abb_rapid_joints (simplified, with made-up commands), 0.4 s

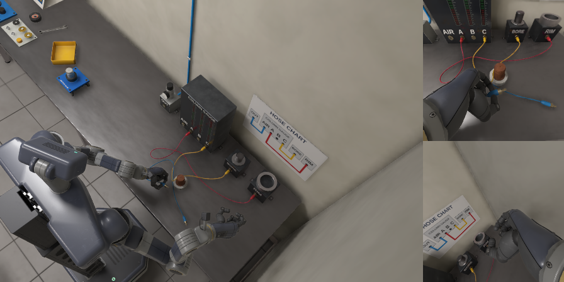R joints 63 62 -5 112 45 -106 70, 439 -463 397, 78 37 -50, 43 -91 0, 10, tips 17 29 106, 17 65 108, 7 44 74, -10 40 66, -21 39 59. L joints 0 31 -62 112 4 -92 96, 380 -118 79, -2 -58 -81, -95 -23 19, 1, tips 18 -35 106, 19 -57 107, 7 -45 63, -10 -42 56, -22 -42 51. Torso joints 527. Base. Camera 45 -571 1607, 39 27 -88, 71 -69 10
T_ROB_R: MoveAbsJ [63.5,62.0,-5.3,112.1,45.0,-105.9,69.7], v10, fine, tool0;
T_ROB_R: g_MoveTo 10.2;
T_ROB_R: Set_thumb [17.1,29.2,105.8];
T_ROB_R: Set_index [17.4,65.1,107.8];
T_ROB_R: Set_middle [6.7,43.8,73.6];
T_ROB_R: Set_ring [-9.7,40.4,65.6];
T_ROB_R: Set_little [-21.5,39.0,59.1];
T_ROB_L: MoveAbsJ [0.3,30.7,-61.8,111.7,4.5,-92.2,96.0], v10, fine, tool0;
T_ROB_L: g_MoveTo 1.2;
T_ROB_L: Set_thumb [17.6,-34.8,105.7];
T_ROB_L: Set_index [18.6,-57.3,107.0];
T_ROB_L: Set_middle [6.7,-44.8,62.6];
T_ROB_L: Set_ring [-10.4,-42.2,55.9];
T_ROB_L: Set_little [-22.0,-41.8,51.1];
Set_torso [526.8];
Set_base [0.0,0.0,0.0];

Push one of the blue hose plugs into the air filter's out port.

T_ROB_R: MoveAbsJ [63.5,62.0,-5.3,112.1,44.9,-105.9,69.7], v10, fine, tool0;
T_ROB_R: g_MoveTo 10.1;
T_ROB_R: Set_thumb [17.2,29.3,105.8];
T_ROB_R: Set_index [17.4,64.8,107.8];
T_ROB_R: Set_middle [6.7,43.9,73.5];
T_ROB_R: Set_ring [-9.7,40.3,65.2];
T_ROB_R: Set_little [-21.3,39.1,59.1];
T_ROB_L: MoveAbsJ [13.4,25.2,-55.9,115.8,6.4,-95.1,95.4], v300, fine, tool0;
T_ROB_L: g_MoveTo 0.0;
T_ROB_L: Set_thumb [19.9,-50.9,96.6];
T_ROB_L: Set_index [21.5,-42.3,98.0];
T_ROB_L: Set_middle [6.7,-45.8,61.5];
T_ROB_L: Set_ring [-10.7,-43.4,55.4];
T_ROB_L: Set_little [-22.0,-41.9,50.0];
